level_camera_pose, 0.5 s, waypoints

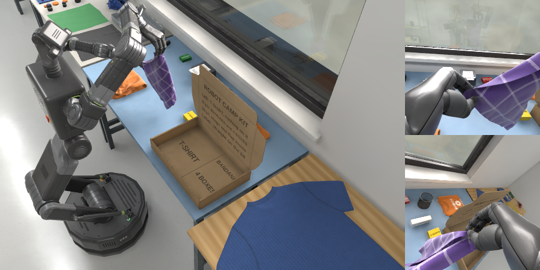R -200 940 1416, 12 99 -3, 94 -13 -33, 0, tips 16 49 121, 23 58 125, 5 55 124, -13 51 121, -28 54 110. L -324 1128 1555, 66 67 -33, -63 25 -74, 0, tips 15 -47 121, 18 -58 125, 4 -54 124, -13 -51 122, -27 -53 109. Base. Camera 1385, 0 74 68, 100 -1 0
R450735604512599497594487467000t500500500i500500500m500500500r500500500l500500500 L419782639566567467437525426000t500500500i500500500m500500500r500500500l500500500 B500500500

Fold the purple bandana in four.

R447739599507600498593493464000t503520488i497482493m500494497 L412771644549584476426525438000t504479488i502519492m501505497
